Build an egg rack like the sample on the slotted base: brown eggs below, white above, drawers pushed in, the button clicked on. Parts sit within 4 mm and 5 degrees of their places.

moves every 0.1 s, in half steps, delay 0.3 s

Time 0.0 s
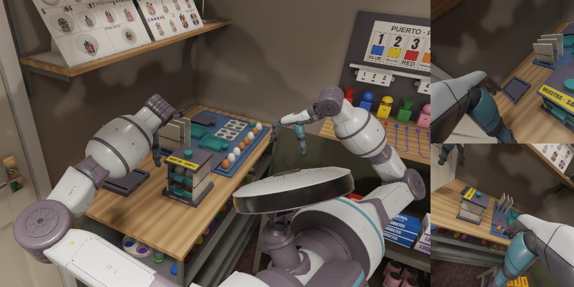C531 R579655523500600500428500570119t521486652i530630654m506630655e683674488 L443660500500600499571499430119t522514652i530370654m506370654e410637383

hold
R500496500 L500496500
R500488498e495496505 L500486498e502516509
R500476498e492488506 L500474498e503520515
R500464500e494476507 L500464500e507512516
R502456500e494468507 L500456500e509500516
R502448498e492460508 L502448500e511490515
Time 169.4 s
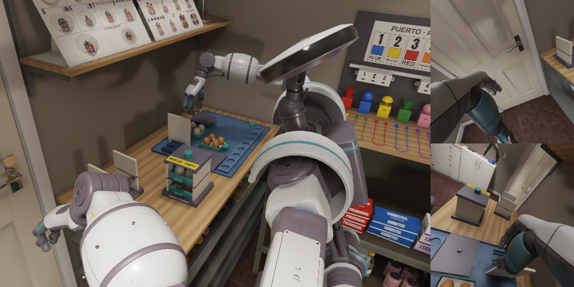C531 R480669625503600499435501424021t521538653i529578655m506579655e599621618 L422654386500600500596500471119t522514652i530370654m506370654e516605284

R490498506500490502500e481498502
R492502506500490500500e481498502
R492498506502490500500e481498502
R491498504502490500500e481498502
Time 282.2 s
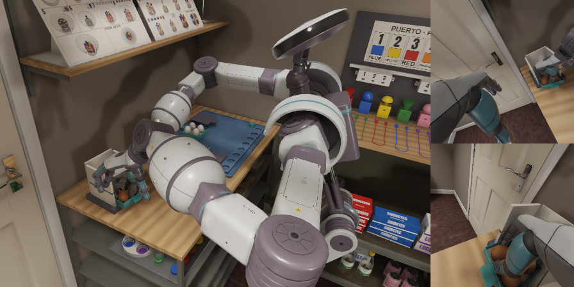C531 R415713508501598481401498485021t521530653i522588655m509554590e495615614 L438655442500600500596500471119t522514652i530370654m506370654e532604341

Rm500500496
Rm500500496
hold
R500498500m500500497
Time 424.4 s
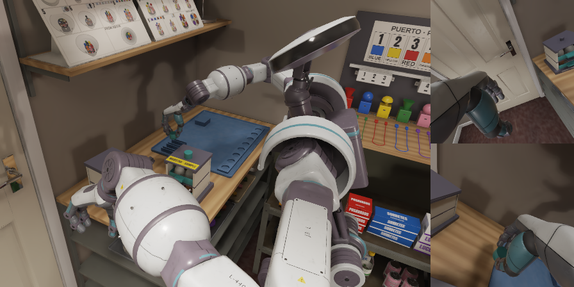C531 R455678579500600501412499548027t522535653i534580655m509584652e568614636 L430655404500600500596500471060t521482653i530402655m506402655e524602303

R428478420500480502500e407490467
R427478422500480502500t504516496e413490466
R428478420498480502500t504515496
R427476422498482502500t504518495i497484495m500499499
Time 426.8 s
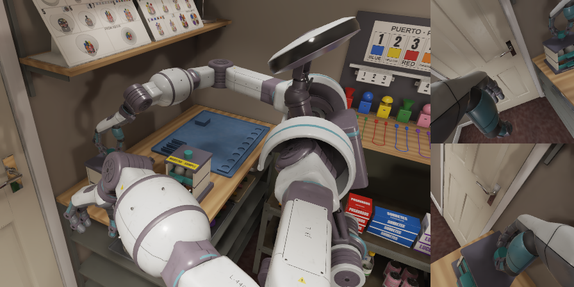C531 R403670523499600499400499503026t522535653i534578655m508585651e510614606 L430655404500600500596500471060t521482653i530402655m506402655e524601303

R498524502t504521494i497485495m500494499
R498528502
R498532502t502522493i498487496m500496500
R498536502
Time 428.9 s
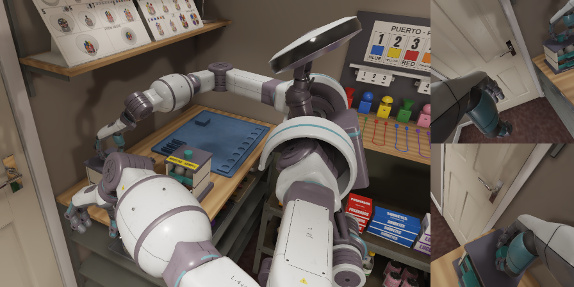C531 R403676522499600499400499503024t520536652i534576654m508586652e510617606 L431654403500600500596500471060t521482653i530402655m506402655e524601303

R497510503500500498500t502517496i499492498m500497500
Rt501506499i500497499m500499500
Rt500499500i500501500m500501500
hold
Ri499501500m500501500
Rt500500499i500501500m500501500
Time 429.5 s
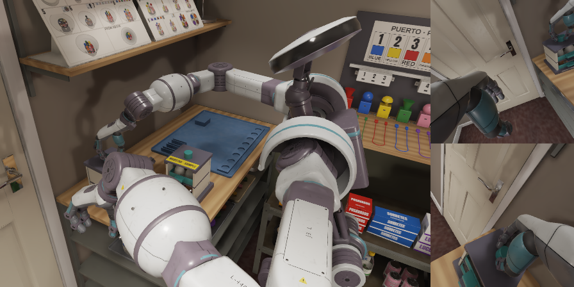C531 R403676522499600499400499503025t520535652i534576654m508586653e510617606 L430654404500600500596500471060t521482653i530402655m506402655e524601303

Rt500498500i500503500m500503500
Rt500493500i500510500m500508500
Rt501490501i500515500m500509501
Rt501489501i499514500
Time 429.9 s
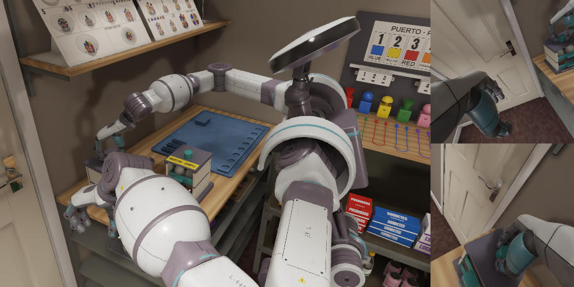C531 R403677522500600499400500503029t520533652i534578654m508587653e510617606 L430654404500600500596500471060t521482653i530402655m506402655e524601303

Rt501491501i499506500m501502501
Rt501493501m501499501
R502498500m500498501
R500474500m500498500
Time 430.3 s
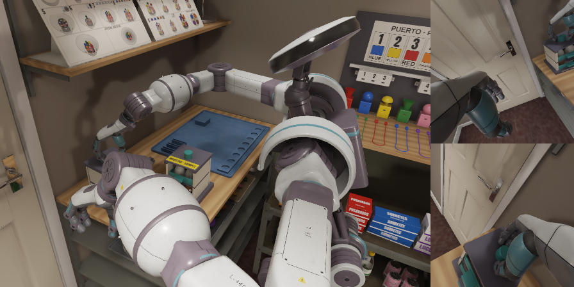C531 R403677523500600499400500503051t521524653i534593654m508596654e510617606 L430654404500600500596500471060t521482653i530402655m506402655e524601303

R504448501t500497500i500503500m500502500
R529434509t500498500i500505501m500504500e518464519
R560442518t500499499e539466536
R586456528e560476551
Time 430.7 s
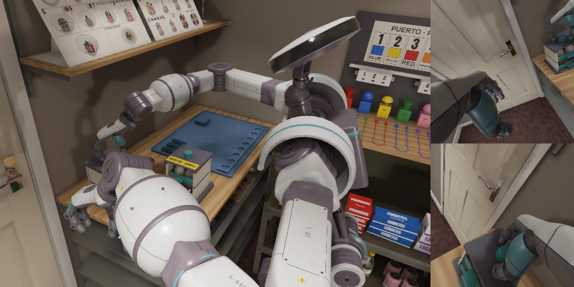C531 R403674522499600499400499503055t522518654i533593654m509594654e510615606 L430655404500600500596500471060t521482653i530402655m506402655e524601303

R604476532t500501500e572488555
R609488533e578492555
R606490532e582492553
R598488528
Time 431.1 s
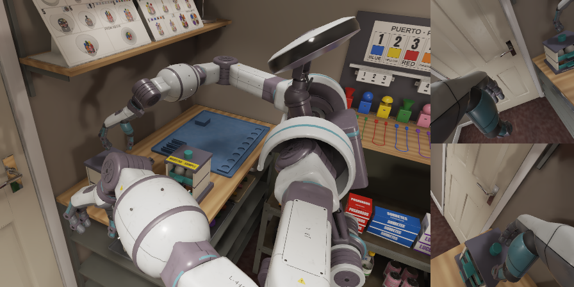C531 R416663526499600500400499503061t522517653i533598655m509598654e522610616 L430655403500600500596500471060t521482653i530402655m506402655e525601303

R587492524
R565494519
R544496514
R521500507
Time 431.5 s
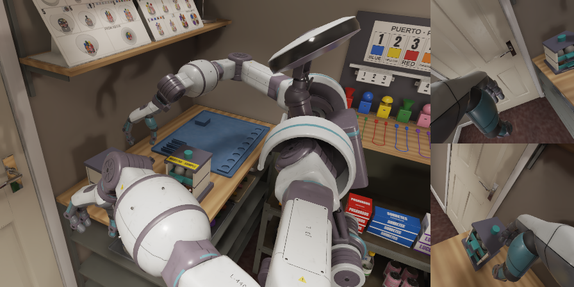C531 R438660533498600500400498503060t522518653i533598655m509598654e538609625 L430655404500600500596500471060t521482653i530402655m506402655e525601303

hold
hold
hold
hold
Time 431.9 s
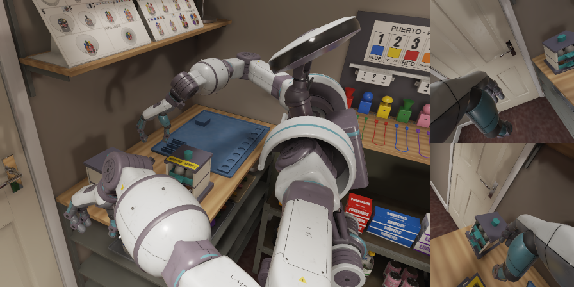C531 R446660535499600500400499503060t522518653i533598655m509598654e542609627 L430654404500600500596500471060t521482653i530402655m506402655e525601303

hold
hold
hold
R500500500
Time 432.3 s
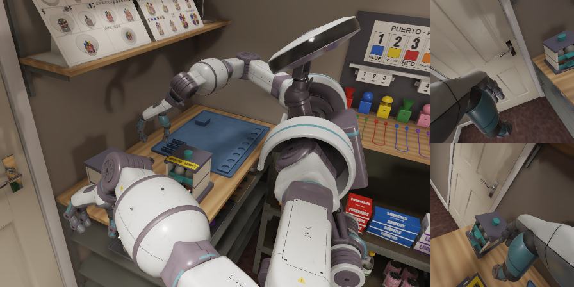C531 R445660535499600500400499503060t522518653i533598655m509598654e542609627 L430655404500600500596500471060t521482653i530402655m506402655e524601303

hold
hold
hold
hold
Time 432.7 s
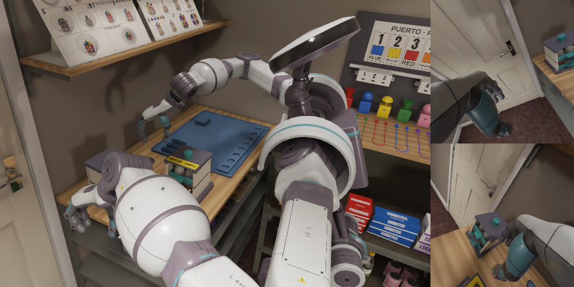C531 R445660535500600500400500503060t522518653i533598655m509598654e542609627 L430655404500600500596500471060t521482653i530402655m506402655e524601303

hold
hold
hold
hold
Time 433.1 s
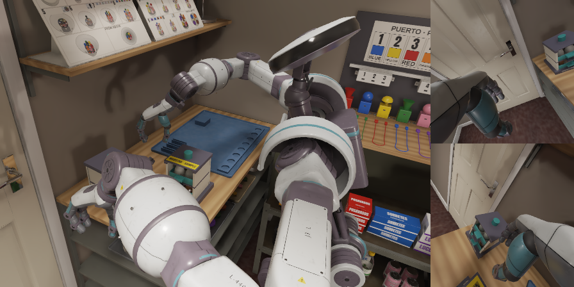C531 R445660535500600500400500503060t522518653i533598655m509598654e542609627 L430655404500600500596500471060t521482653i530402655m506402655e524601303

done
